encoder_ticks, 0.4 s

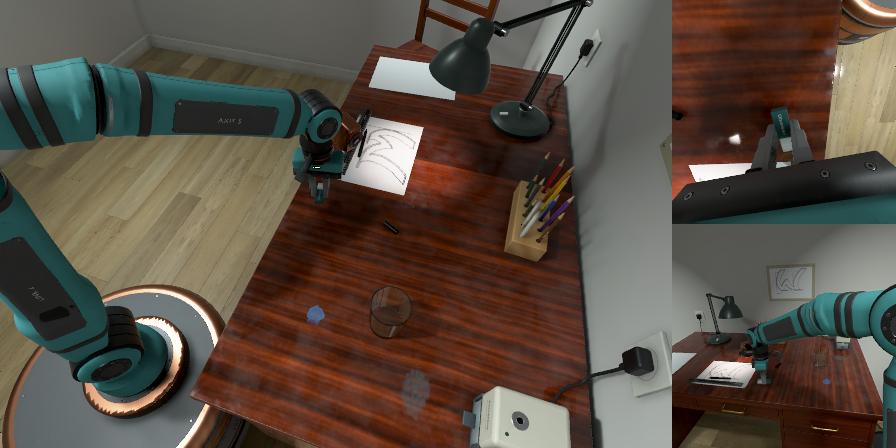R joints -3 4 112 0 64 -50, 657 35 56, 0 0 -100, -80 60 0, 18. Camera 399 -502 726, 29 52 -81, 87 -50 0
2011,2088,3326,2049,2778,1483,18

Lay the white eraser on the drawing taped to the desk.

1982,2204,3180,2048,2806,1555,0
